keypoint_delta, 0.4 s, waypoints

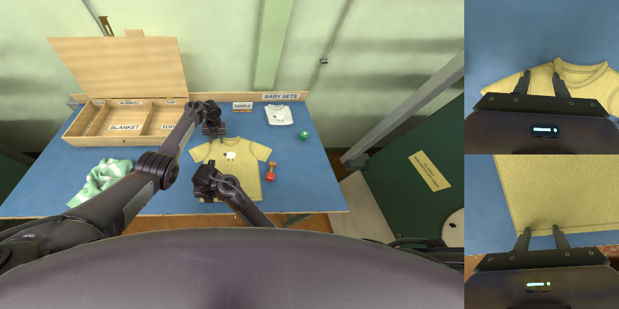R -83 650 199, 0 100 0, 100 0 1, 45. L -84 651 501, 0 100 0, 100 0 1, 45. Base. Head 0 57. Camera 665, 0 84 54, 100 0 0

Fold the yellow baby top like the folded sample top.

R500504500513500500487500500 L501504500486500500511500500 B500501500
